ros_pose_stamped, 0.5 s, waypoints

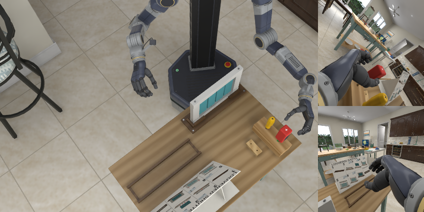R 501 -322 362, 63 46 -63, 77 -45 45, 42, tips 15 18 124, 21 75 125, 4 75 125, -12 76 122, -28 78 109. L 678 295 210, 54 -84 -10, -84 -54 -1, 66, tips 15 -6 124, 22 -87 125, 4 -87 125, -12 -88 122, -27 -90 109. Base. Camera 1233 -238 1779, -42 -4 -91, 8 99 -8
right_pose: {position: {x: 0.5007, y: -0.3218, z: 0.3615}, orientation: {x: -0.734, y: -0.524, z: -0.432, w: 0.004}}
right_gripper: {position: 0.0418}
right_thumb: {thumb_x: 0.0151, thumb_y: 0.0183, thumb_z: 0.1239}
right_index: {index_x: 0.0207, index_y: 0.0752, index_z: 0.1249}
right_middle: {middle_x: 0.0043, middle_y: 0.0751, middle_z: 0.1251}
right_ring: {ring_x: -0.0124, ring_y: 0.0759, ring_z: 0.1218}
right_little: {little_x: -0.0275, little_y: 0.0776, little_z: 0.1092}
left_pose: {position: {x: 0.6778, y: 0.2955, z: 0.2104}, orientation: {x: 0.648, y: -0.359, z: 0.593, w: 0.317}}
left_gripper: {position: 0.0660}
left_thumb: {thumb_x: 0.0154, thumb_y: -0.0061, thumb_z: 0.1238}
left_index: {index_x: 0.0215, index_y: -0.0873, index_z: 0.1252}
left_middle: {middle_x: 0.0038, middle_y: -0.0869, middle_z: 0.1255}
left_ring: {ring_x: -0.0121, ring_y: -0.0878, ring_z: 0.1219}
left_little: {little_x: -0.0273, little_y: -0.0902, little_z: 0.1086}
base: {forward: 0.0000, left: 0.0000, turn_left: 0.000}

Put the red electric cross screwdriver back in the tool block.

right_pose: {position: {x: 0.5007, y: -0.3219, z: 0.3615}, orientation: {x: -0.734, y: -0.524, z: -0.431, w: 0.004}}
right_thumb: {thumb_x: 0.0152, thumb_y: 0.0180, thumb_z: 0.1240}
right_index: {index_x: 0.0207, index_y: 0.0754, index_z: 0.1249}
right_middle: {middle_x: 0.0043, middle_y: 0.0754, middle_z: 0.1251}
right_ring: {ring_x: -0.0124, ring_y: 0.0755, ring_z: 0.1218}
right_little: {little_x: -0.0276, little_y: 0.0778, little_z: 0.1091}
left_pose: {position: {x: 0.6481, y: 0.3422, z: 0.2650}, orientation: {x: 0.647, y: -0.360, z: 0.592, w: 0.318}}
left_gripper: {position: 0.0664}
left_thumb: {thumb_x: 0.0155, thumb_y: -0.0063, thumb_z: 0.1239}
left_index: {index_x: 0.0218, index_y: -0.0872, index_z: 0.1247}
left_middle: {middle_x: 0.0037, middle_y: -0.0871, middle_z: 0.1255}
left_ring: {ring_x: -0.0121, ring_y: -0.0873, ring_z: 0.1216}
base: {forward: 0.0001, left: 0.0000, turn_left: 0.000}
